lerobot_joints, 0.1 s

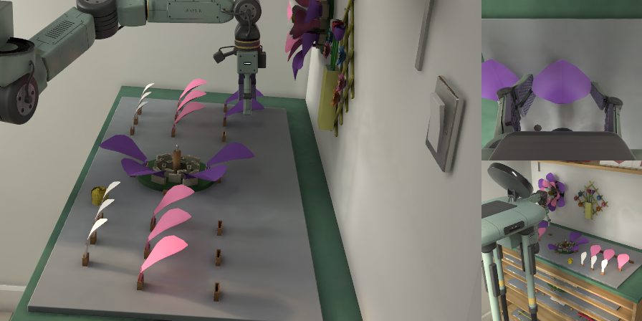R joints -71 108 93 70 -108 -89 1, 747 353 72, 8 0 -100, -1 -100 0, 94. Torso joints 575. Base. Camera 668 -1512 695, 4 92 -39, 100 -1 8
{"j1.pos": -71.4, "j2.pos": 108.4, "j3.pos": 93.1, "j4.pos": 70.3, "j5.pos": -108.4, "j6.pos": -88.7, "j7.pos": 1.5, "grip.pos": 79, "t1.pos": 574.6, "forward.pos": 0.0, "left.pos": 0.0, "turn_left.pos": 0.0}

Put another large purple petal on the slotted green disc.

{"j1.pos": -71.4, "j2.pos": 108.5, "j3.pos": 93.0, "j4.pos": 70.2, "j5.pos": -108.4, "j6.pos": -88.8, "j7.pos": 1.5, "grip.pos": 78, "t1.pos": 574.6, "forward.pos": 0.0, "left.pos": 0.0, "turn_left.pos": 0.0}
